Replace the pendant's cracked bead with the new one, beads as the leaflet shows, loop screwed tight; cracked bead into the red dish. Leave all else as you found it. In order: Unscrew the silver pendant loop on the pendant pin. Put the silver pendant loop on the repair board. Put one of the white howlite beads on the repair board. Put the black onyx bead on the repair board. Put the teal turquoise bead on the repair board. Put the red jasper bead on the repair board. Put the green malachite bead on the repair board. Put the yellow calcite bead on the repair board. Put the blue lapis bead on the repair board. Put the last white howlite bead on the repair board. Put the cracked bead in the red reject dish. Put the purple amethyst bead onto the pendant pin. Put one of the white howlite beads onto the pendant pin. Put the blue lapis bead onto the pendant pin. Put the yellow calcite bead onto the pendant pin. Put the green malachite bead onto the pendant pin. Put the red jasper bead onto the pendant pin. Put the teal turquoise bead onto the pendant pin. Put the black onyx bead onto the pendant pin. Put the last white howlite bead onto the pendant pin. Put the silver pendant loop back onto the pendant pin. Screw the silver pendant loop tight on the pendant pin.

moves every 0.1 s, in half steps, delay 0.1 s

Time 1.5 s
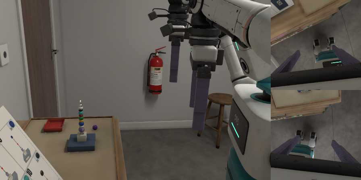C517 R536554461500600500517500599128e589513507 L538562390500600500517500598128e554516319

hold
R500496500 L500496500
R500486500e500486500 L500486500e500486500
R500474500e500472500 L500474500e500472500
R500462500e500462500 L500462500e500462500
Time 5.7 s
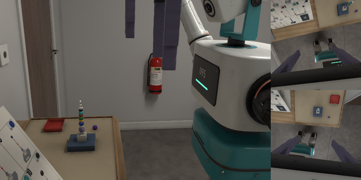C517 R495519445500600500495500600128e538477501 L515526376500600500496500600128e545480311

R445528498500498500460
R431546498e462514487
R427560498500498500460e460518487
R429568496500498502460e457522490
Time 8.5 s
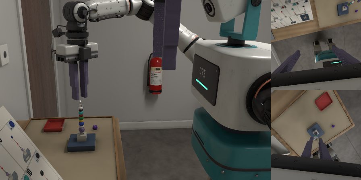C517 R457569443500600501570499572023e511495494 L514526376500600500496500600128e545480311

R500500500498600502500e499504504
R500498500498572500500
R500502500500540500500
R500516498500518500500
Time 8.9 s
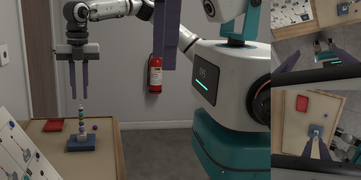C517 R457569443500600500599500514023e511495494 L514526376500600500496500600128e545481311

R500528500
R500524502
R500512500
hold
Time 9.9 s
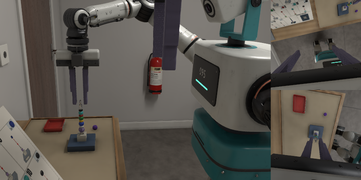C517 R457574443500600500599500512009e510496495 L515526376500600500496500600128e545481311

hold
R500500500500498500500
R500500500500488500500
R500500500500472500500
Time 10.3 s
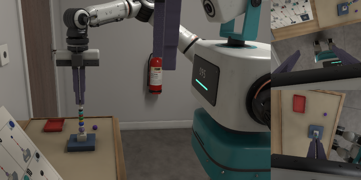C517 R457574443500600500599500514004e510496495 L515526376500600500496500600128e545481311

R500500500500446500500
R500500500500424500500
R500500500500416500500e493514511
R500500500500414500500
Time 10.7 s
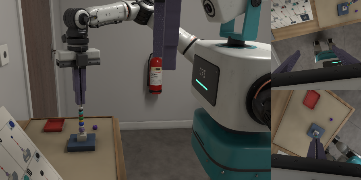C517 R457574443500600500578500563004e508500497 L515526376500600500496500600128e545480311

R500500500500412500500
R500500500500412500500
R500500500500414500500e495512505
R500500500502418500519
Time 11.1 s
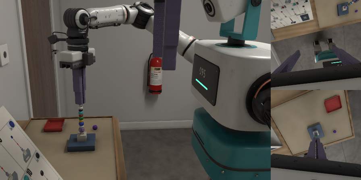C517 R457574443500600500521500598004e506504499 L514526376500600500496500600128e545480311

R500500500502438500500
R500500500500462500500
R500500500500482500500
R500500500500498500500
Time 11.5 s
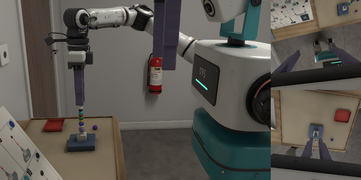C517 R457574443500600500488500599023e506505500 L514526376500600500496500600128e545480311

R500500500500512500500
R500500500500530500500
R500500500500562500500e508484494
R500500500500592500500
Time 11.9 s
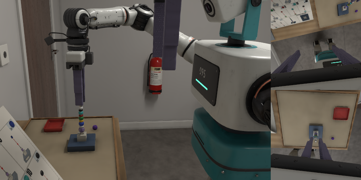C517 R457574443500600500514500599023e506504499 L514526376500600500496500600128e545480311

R500500500500606502500
R500500500500608502500e510478490
R500500500498608500500
R500498500498608500500
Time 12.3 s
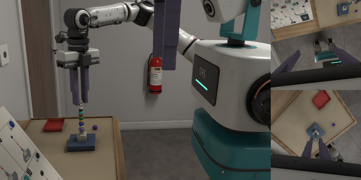C517 R457574443500600500582500557023e508499497 L515526376500600500496500600128e545481311

R500500500500608500500e511476486
R500500500500608500500e506484491
R500500500500608500500e502496498
R500500502500608502500e500502502
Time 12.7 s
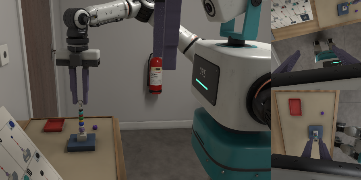C517 R457574443500600500597500477023e509496495 L515526376500600500496500600128e545480311

R500500500500608502500
R500500500500608500500e500500500
R500500500500608500500e497506503
R500502500500602500477
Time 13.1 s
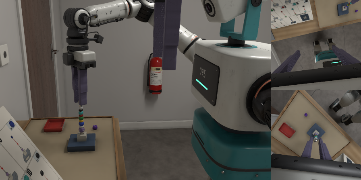C517 R457574443500600500548500412023e509497495 L515526376500600500496500600128e545480311

R500500500500572500500
R500498500500540502500
R500500500500518502500
R500500500500506500500
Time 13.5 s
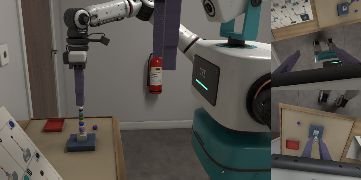C517 R457574443499600500512500401006e510495494 L515526376500600500496500600128e545480311

hold
hold
hold
hold
R500500500500488500500
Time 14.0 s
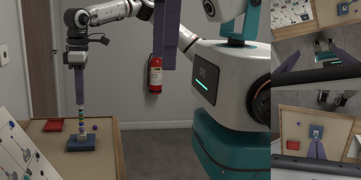C517 R457574443500600500512500401004e510495494 L515526376500600500496500600128e545480311

R500500500500470500500
R500500500500438500500
R500500500500408500500
R500500500500394498500
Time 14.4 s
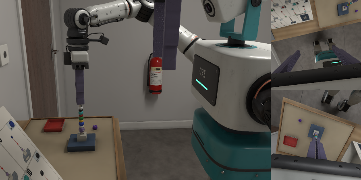C517 R457574443500600500546500411004e509498496 L515526376500600500496500600128e545480311

R500500500500392498500
R500500500500392500500
R500500500500392500500e494518509
R500500500500392500500
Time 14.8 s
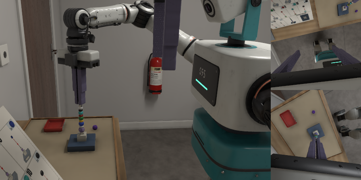C517 R457574443500600500597500474004e506504499 L514526376500600500496500600128e545481311

R500500500502392500500
R500500500502392500500
R500500502500392500500e493514505
R500500502500392500500
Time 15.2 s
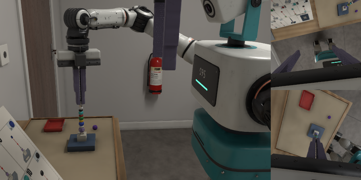C517 R457574443500600500584500554004e505508501 L515526376500600500496500600128e545481311

R500500500502392500500
R500500500502392500500
R498500500502398500519e496510501
R498500500500428500500
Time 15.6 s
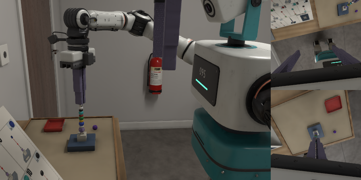C517 R457574443500600500526500597004e503511501 L515526376500600500496500600128e545480311

R500500500500460500500
R500500500500482502500
hold
R500500500500512500500
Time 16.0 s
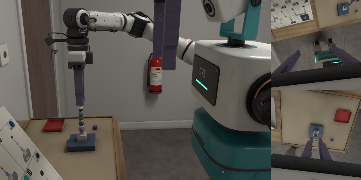C517 R457574443500600500488500599023e503512502 L514526376500600500496500600128e545480311

R500500500500530500500
R500500500500562500500
R500500500500592500500e505484495
R500500500500606500500
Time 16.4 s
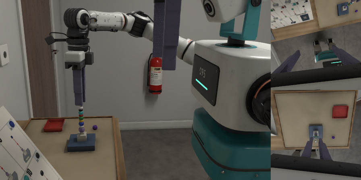C517 R457574443500600500524500597023e504510501 L514526376500600500496500600128e545480311

R500500500500608500500
R500500500500608500500e508480494
R500500498498608500500
R500498500500608502500
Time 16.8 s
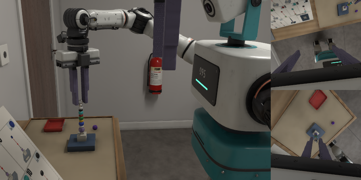C517 R457574443500600501588500548023e505506500 L514526376500600500496500600128e545480311

R500500500500608500500e510480494
R500500500500608500500
R500500500500608502500
R500500500500608502500e512478492
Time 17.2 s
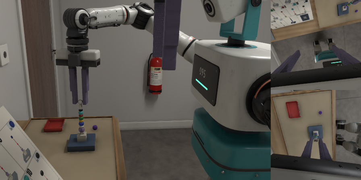C517 R457574443500600501594500467023e507502498 L515526376500600500496500600128e545480311

R500500500498608500500
R500500500498608500500
R500500500500602502477e511476486
R500500500500572500500
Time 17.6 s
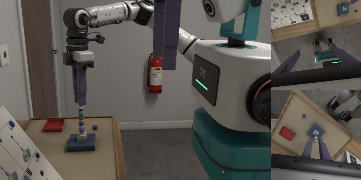C517 R457574443500600500539500408023e509497496 L514526376500600500496500600128e545481311

R500498500500540500500
R500500500500518500500
R500500500500502500500
R500500500500488500500
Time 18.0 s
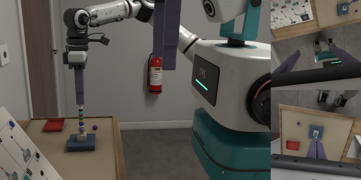C517 R457574443500600500512500401004e510496495 L514526376500600500496500600128e545481311

R500500500500472500500
R500500500500438500500
R500500500500406500500
R500500500500394500500e491516510
